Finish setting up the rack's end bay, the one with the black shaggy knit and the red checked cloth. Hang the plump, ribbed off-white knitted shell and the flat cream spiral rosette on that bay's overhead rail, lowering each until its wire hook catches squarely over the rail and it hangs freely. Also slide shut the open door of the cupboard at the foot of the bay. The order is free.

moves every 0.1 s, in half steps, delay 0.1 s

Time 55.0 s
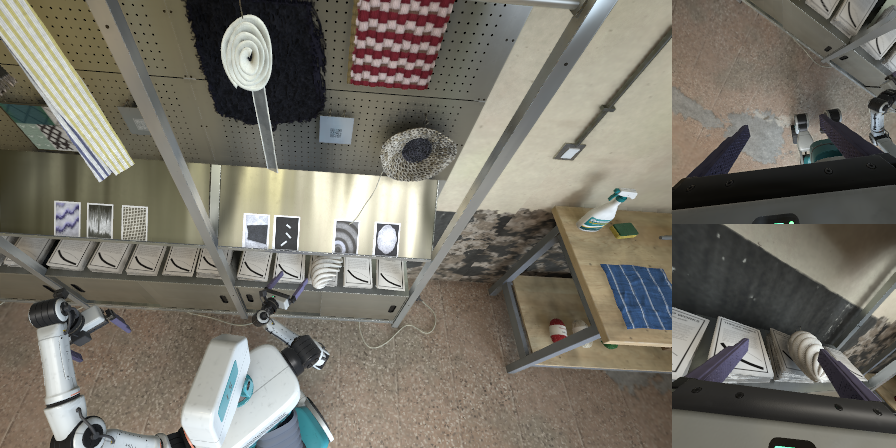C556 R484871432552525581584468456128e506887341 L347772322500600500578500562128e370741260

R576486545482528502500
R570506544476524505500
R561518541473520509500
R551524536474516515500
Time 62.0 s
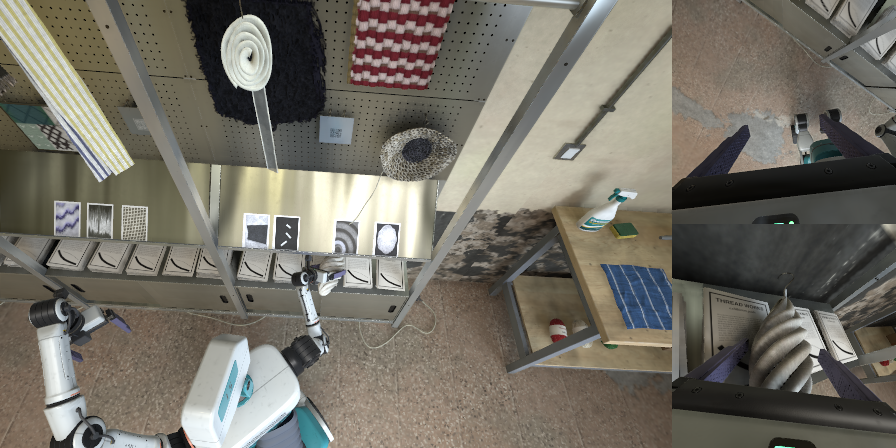C556 R526888448557564552582461458128e509883352 L347772322500600500578500562128e370741260

hold
R500500498500500500460
R500500498500500500460
R500500500500500500460
hold
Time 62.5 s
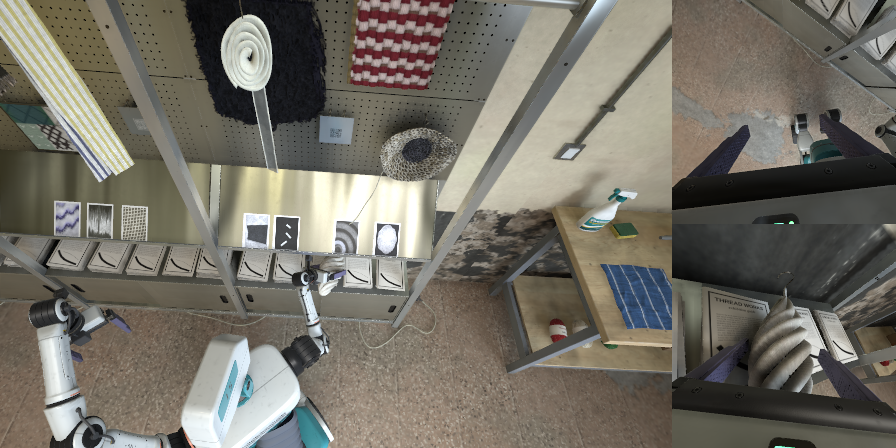C556 R526888447557564552582461458128e510883351 L347772322500600500578500562128e370741260

R500500500500500500460
R500500500500500500472
hold
hold
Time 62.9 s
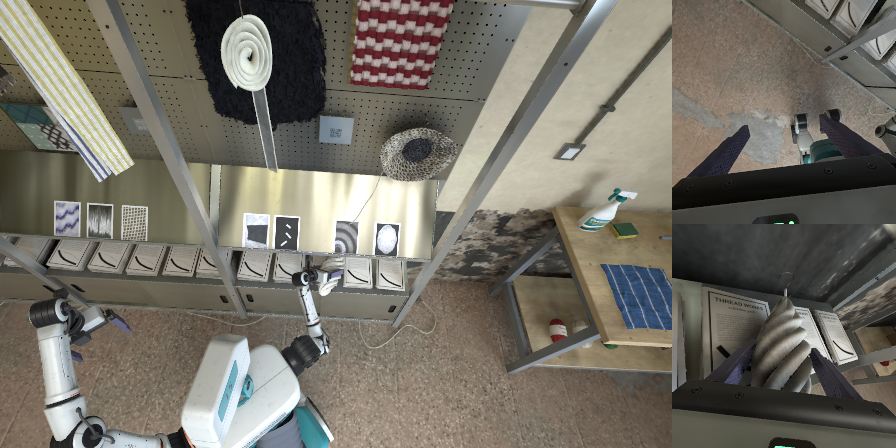C556 R526888447557564552582461458091e510883351 L347772322500600500578500562128e370741260

hold
hold
hold
hold
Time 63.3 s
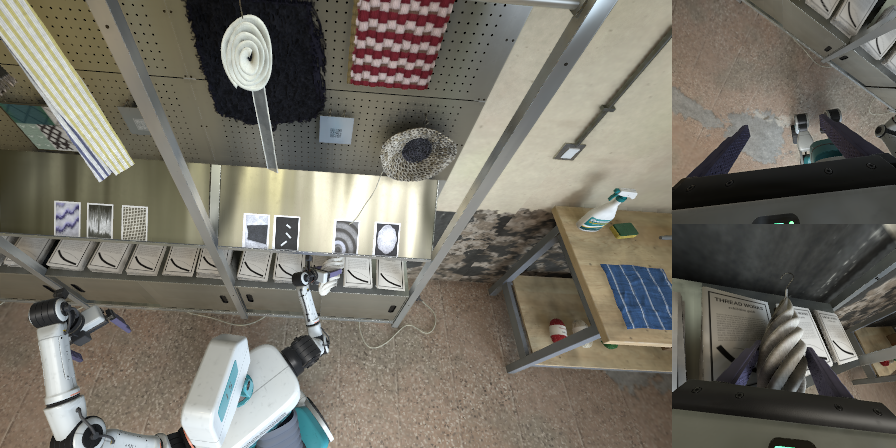C556 R526888447557564552582461458078e510883351 L347772322500600500578500562128e370741260

hold
R500496500502500500497
R500492500
R500490500500500500500
R500488500
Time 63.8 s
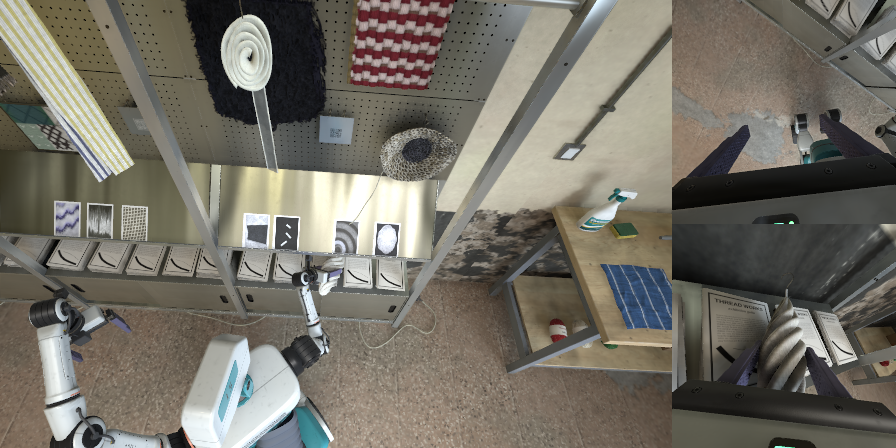C556 R526887447557563552582461457077e510883352 L347772322500600500578500562128e370741260

R500476498
R500462496
R500460496500500500497e492494517
R500468496
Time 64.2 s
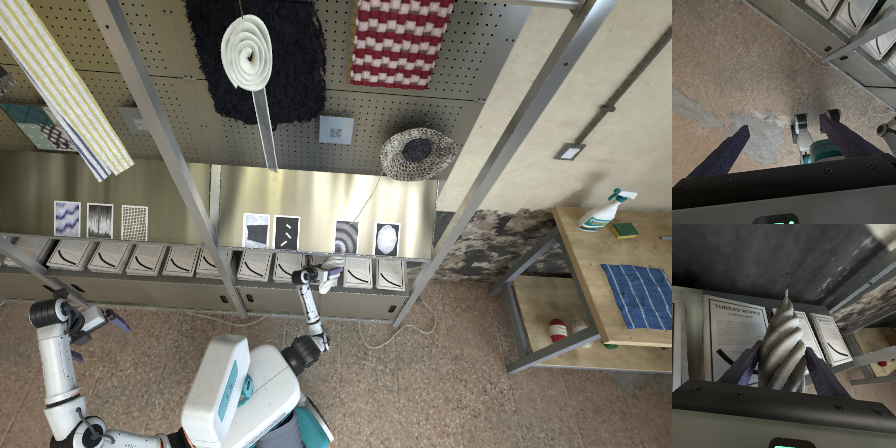C556 R526880447557563552582461458075e509882355 L347772322500600500578500562128e370740260

R500482498
hold
R500500500500500500497
hold
R502500498
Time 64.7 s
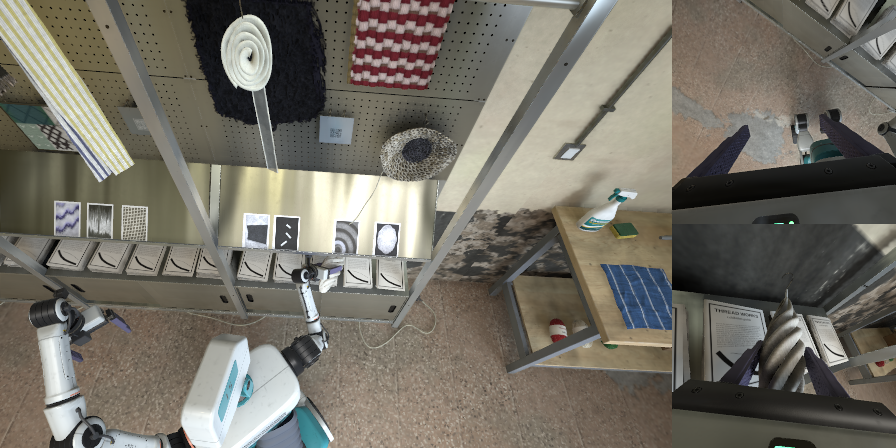C556 R526878447557564552582461458073e509881356 L347772322500600500578500562128e370740259

R509496491504506498500
R518492482509512495497
R530488468513520490500
R541484457517526488500
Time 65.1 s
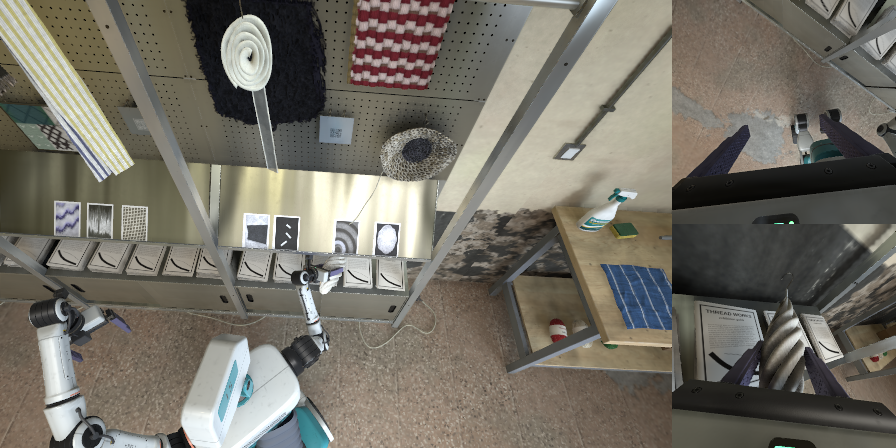C556 R530877442564558550576461448072e510882353 L347772322500600500578500562128e370740259

R545482452519530488500
R546482450519530488500
R550482448517530488500
R554478445517532488497e501508476
